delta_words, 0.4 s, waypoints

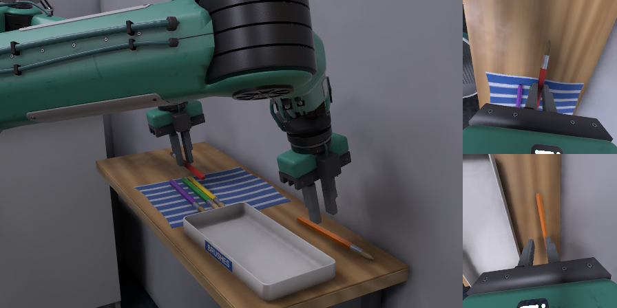R 140 415 922, 18 98 11, 82 -21 53, 24. L -113 430 1246, 14 99 7, 89 -15 43, 10. Base. Camera 477, -1 32 95, 100 3 0

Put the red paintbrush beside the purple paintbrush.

R right 1 L left 20 near 94 tipnear 3 cw 1 tipleft 7 close 2 B500500500
